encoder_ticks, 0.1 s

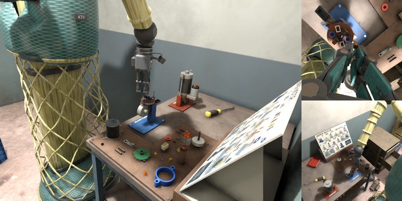R joints 118 4 45 122 96 41 73, 502 85 186, 1 0 -100, 51 -86 0, 8. Torso joints 820. Base. Camera 1003 -466 490, -57 69 -43, 75 66 6
3389,2092,2561,3441,3137,2512,2884,8,820,0,0,2048

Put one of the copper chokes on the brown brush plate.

3378,2076,2562,3440,3121,2508,2867,5,820,0,0,2048
